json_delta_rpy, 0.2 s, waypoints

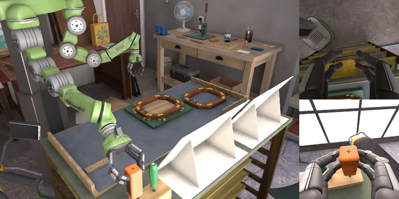R 790 -594 1079, 71 -53 -47, -60 -80 0, 36, tips 19 -27 146, 18 25 145, -18 26 145, -18 -25 146. L 368 423 985, 0 0 -100, 67 75 0, 32, tips 19 24 146, 18 -24 147, -18 -24 147, -18 24 147. Base. Camera 1038 -1098 1633, -31 83 -46, 94 34 -2

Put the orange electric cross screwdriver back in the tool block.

{"right": {"position": {"x": 0.2, "y": 0.2, "z": -0.9}, "grip": 0.29, "thumb": {"thumb_x": 0.0, "thumb_y": -0.4, "thumb_z": -0.4}, "index": {"index_x": 0.0, "index_y": 1.0, "index_z": 0.0}, "middle": {"middle_x": 0.0, "middle_y": 1.0, "middle_z": 0.0}, "ring": {"ring_x": 0.0, "ring_y": -1.0, "ring_z": 0.0}}, "left": {"index": {"index_x": 0.0, "index_y": -0.2, "index_z": -0.7}, "middle": {"middle_x": 0.0, "middle_y": 0.1, "middle_z": 0.0}, "ring": {"ring_x": 0.0, "ring_y": 0.5, "ring_z": -0.1}}, "base": {"forward": -0.1, "left": 0.0, "turn_left": 0.0}}
